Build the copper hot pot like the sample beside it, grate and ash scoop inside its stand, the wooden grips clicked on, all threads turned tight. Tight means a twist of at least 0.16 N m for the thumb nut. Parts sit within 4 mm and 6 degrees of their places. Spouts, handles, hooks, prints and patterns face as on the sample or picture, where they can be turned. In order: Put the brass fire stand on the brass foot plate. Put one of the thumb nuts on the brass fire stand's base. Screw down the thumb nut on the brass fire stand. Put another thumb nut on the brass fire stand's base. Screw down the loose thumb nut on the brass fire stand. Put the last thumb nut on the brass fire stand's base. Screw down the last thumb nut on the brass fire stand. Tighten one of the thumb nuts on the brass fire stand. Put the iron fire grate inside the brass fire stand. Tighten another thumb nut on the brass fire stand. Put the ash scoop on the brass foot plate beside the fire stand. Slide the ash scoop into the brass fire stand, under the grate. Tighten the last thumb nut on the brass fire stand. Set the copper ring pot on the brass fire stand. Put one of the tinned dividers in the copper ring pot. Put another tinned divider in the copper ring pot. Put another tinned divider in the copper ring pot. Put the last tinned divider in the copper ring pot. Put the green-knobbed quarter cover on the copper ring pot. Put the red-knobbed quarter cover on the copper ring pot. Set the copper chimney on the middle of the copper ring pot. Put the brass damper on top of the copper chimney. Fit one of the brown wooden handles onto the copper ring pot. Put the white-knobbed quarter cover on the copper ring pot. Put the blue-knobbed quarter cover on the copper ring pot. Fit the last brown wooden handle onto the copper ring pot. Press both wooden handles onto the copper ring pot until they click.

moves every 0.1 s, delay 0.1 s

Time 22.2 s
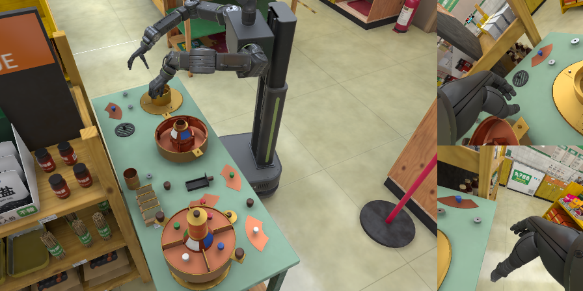C548 R395773646503594467401500489081t513490603i518589604m503590605r489590602l476588586e472716712 L437752562500600500593500537016t513475605i520446605m505447605r491466556l482467550e495673513

R472485434517491516500e463476434
R476481445516493516500e472475440
R480480456513494515500e481478451
R486482467510496512500e487482461
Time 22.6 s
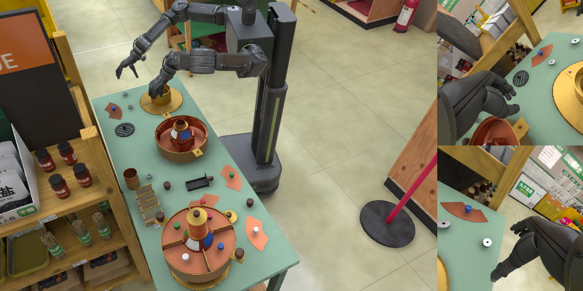C548 R385770624492599485403488477081t513490603i518589604m503590605r489590602l476588586e458709691 L437752562500600500593500537016t513475605i520446605m505447605r491466556l482467550e495672513

R491486479507497508500
R496492489
hold
R500499499500500501500
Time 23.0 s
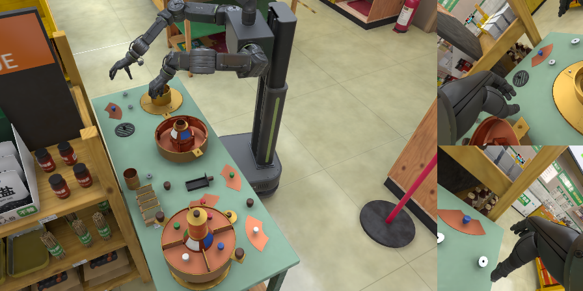C548 R380765615482598494406481472081t513490603i518589604m503590605r489590602l476588586e455704681 L437752562500600500593500537016t513475605i520446605m505447605r491466556l482467550e495672513

hold
R501499500
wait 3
R502499501
R503498501
hold
